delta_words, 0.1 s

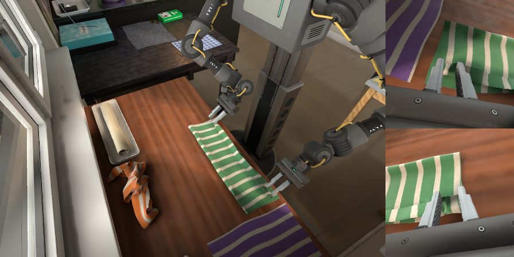R 94 769 728, -71 59 -39, -48 0 88, 28. L 294 769 359, -71 59 -38, -47 0 88, 21. Camera 1606, -1 76 65, 100 1 0

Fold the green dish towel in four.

R right 2 up 1 away 3 L right 4 near 1 tipaway 0 open 9
